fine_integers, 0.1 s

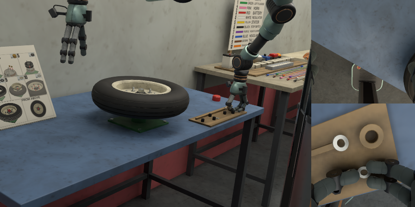R 96 -609 7, -1 0 -100, -72 -69 1, 8, tips 0 -13 129, 12 12 130, -12 12 130. L 637 90 315, 0 0 -100, 0 -100 0, 126, tips 0 75 145, 12 -74 147, -12 -74 147. Base. Camera 242 1267 528, 12 -96 -27, -99 -15 9
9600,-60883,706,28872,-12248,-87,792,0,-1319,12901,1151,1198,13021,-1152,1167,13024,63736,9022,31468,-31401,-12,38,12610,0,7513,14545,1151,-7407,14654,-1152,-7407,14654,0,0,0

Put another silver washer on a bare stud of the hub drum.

9661,-60875,1476,28871,-12248,-89,0,0,-833,12610,1151,792,12827,-1152,760,12828,63745,9012,31456,-31410,-15,39,12610,0,7516,14543,1152,-7410,14652,-1152,-7410,14652,6,-25,-3
